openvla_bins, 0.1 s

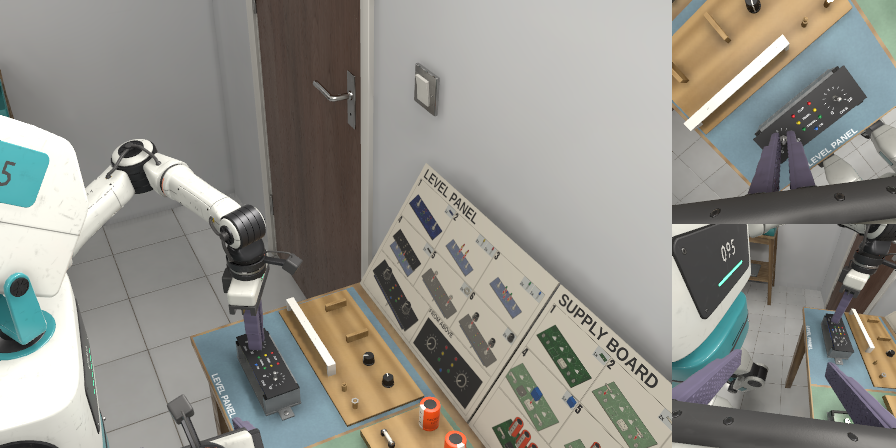R -207 311 1085, -28 8 96, 93 -23 30, 128. L -149 215 1419, 3 82 58, -11 58 -81, 11. Camera 1056, -2 -82 -58

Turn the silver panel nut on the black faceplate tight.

128 128 128 128 128 128 255 128 128 128 129 164 153 0
